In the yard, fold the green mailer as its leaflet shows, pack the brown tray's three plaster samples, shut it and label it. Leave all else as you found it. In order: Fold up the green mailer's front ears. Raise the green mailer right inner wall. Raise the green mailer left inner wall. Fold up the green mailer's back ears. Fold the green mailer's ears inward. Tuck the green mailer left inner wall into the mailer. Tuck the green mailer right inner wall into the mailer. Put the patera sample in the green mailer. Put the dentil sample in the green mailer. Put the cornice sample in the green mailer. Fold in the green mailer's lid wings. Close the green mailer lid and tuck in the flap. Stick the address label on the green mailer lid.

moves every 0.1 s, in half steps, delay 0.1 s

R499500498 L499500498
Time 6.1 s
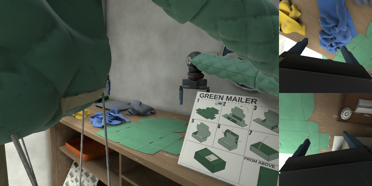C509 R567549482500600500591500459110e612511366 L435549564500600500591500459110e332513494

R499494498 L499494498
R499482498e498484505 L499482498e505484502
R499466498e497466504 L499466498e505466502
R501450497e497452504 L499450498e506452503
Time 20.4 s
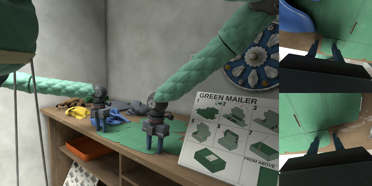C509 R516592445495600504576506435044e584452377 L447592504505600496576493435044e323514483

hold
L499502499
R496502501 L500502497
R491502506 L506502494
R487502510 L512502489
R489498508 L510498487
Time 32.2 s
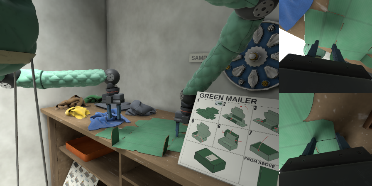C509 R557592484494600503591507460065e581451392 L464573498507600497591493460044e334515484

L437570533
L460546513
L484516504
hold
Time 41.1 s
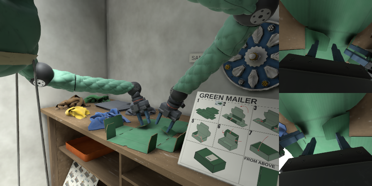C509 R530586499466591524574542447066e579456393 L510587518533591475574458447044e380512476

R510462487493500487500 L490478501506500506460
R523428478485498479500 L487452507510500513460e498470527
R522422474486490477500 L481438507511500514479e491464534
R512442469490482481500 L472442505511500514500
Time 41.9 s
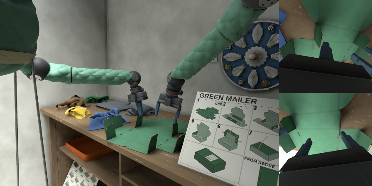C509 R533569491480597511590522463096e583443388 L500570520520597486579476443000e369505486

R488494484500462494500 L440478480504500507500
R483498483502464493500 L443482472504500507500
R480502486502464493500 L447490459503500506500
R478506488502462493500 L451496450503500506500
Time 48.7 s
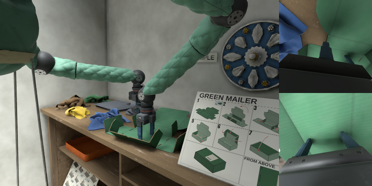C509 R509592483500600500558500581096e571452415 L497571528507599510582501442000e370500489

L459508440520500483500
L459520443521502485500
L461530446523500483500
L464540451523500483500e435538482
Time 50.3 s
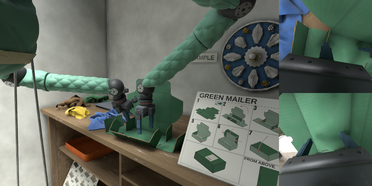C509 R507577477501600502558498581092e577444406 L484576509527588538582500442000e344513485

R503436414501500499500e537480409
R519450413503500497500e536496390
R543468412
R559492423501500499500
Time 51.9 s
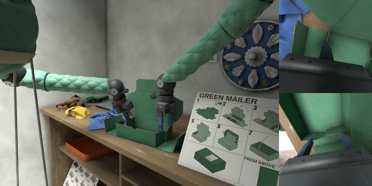C509 R532575469502600503558497581082e584442384 L484577509527589538582500442000e344513485

R496510493497500500500
R494510491497500500500
R494512494499500501500
R494514494499500501500
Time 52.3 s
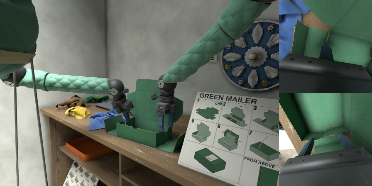C509 R532575469500600500558500581081e584442385 L484577509527588538581500442000e344513485

hold
R496514493
hold
hold
L482478487486502503500
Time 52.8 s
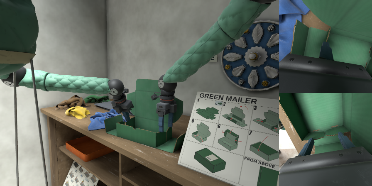C509 R532575469499600500558501581081e584442385 L484577509527588538581500442000e344513485

L464452474473502507500
L447446482466502508500
L436458497464504509536e459472523
L423474518463504511500e452472522
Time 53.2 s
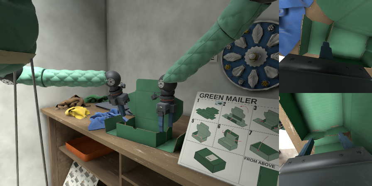C509 R532575469499600500558500581081e584442385 L475568506523596518581492441000e337509488

R494514494500500500497 L420490530463504511500e453478515
L424512537463504508500e463488508
L434526538466502508500
L461522523479502507500
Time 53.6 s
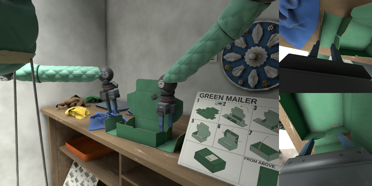C509 R532575469499600500558500581079e584442385 L460569514517598492580482443036e328506490

hold
hold
hold
hold
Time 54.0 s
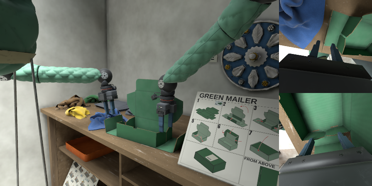C509 R532575469499600500558500581078e584442385 L458570515515598489580481443036e328506490

hold
R497500500500500500500
hold
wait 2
R499500499
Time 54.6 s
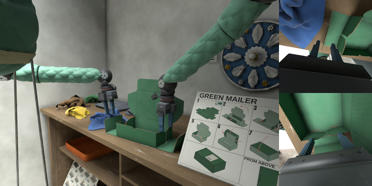C509 R532575469499600500558500581079e584442385 L458570515515598489580481443036e328506490

hold
hold
hold
hold
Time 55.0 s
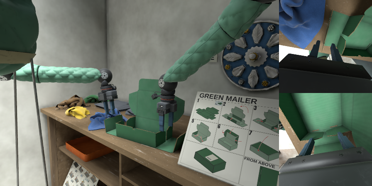C509 R532574469499600500558500581078e584442385 L458570515515598489580481443036e328506490

R493510493500500500504 L503542500
R490516490499500499506 L507580502500500497484
L507572499
L503534497
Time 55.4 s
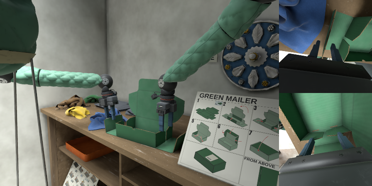C509 R532574469500600500558500581083e584442385 L459581515516598488580480443033e331510487

R494518491501502499500 L501508499
hold
L499500499
L499500499500500500480
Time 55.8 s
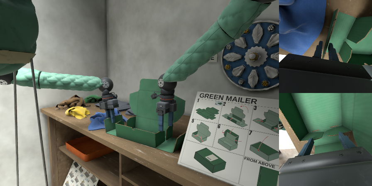C509 R532574469500600500559500581083e584442385 L460582515516598489580480443020e331511487

hold
hold
hold
L497496500503500503500
L503470494508500511500
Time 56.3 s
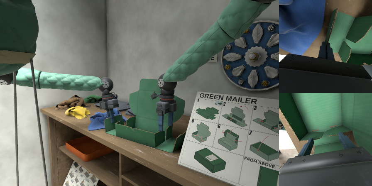C509 R531574469500600500559500581083e584442385 L460582515516598489579480442003e331510487

L513442488514500520500
L529430478517500523500e559456532
L542436468517500523500
L553444460515500521500
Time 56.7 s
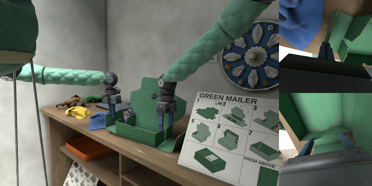C509 R531574469500600500559500581083e584442385 L463571512501600499581499442003e341502493

L559456454514500520500
L560470453514500520500
L560482453515500519500
L539492468508500511500
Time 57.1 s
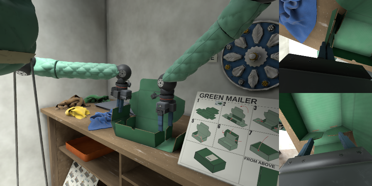C509 R531574469500600500559500581083e584442385 L477563503483598512579521443003e360498493

L517492483503500503533
L507462493e508484509
L507432493497498494540e504474516
L480446514492500486539
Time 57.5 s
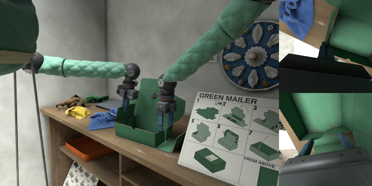C509 R531574469500600500559500581083e584442385 L480557501482597514579523443023e364495494

L443486541483500477500
L420512558478500471500
L418518559477500470500
L427528551479500470500
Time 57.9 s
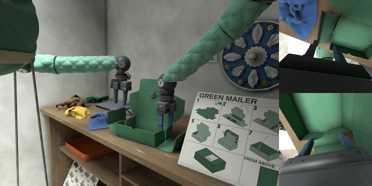C509 R531574469500600500559500581083e584442385 L469554509498600502581503441052e342499495

L434538547479500470500
L453562532482500476500e434534475
L469580519488500481500e461536474
L487560507493500490500e486526480
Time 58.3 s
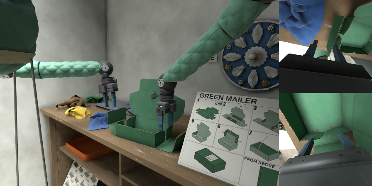C509 R531574469500600500559500581083e584442384 L457564518517598488579479443052e326506490

hold
hold
hold
hold
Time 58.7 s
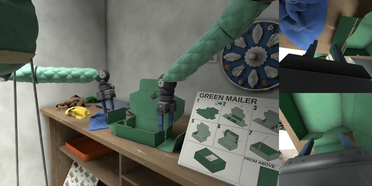C509 R531574469500600500559500581083e584442385 L456569519520597486579476443052e325507489

hold
hold
L500500497
hold
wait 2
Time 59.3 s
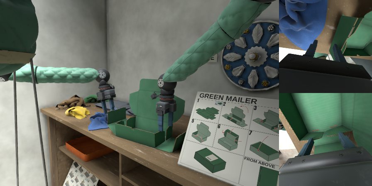C509 R531574469500600500559500581083e584442385 L456569518520597486579476443052e325507489

R496520493500500500496
R496522493499500499491
hold
R497520494
hold
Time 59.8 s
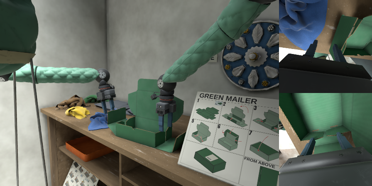C509 R531575469500600500559500581072e584442385 L456569518520597486579476443052e326507489

R496520493499500501500
hold
hold
L519512485492500489500
L539522468483502477500
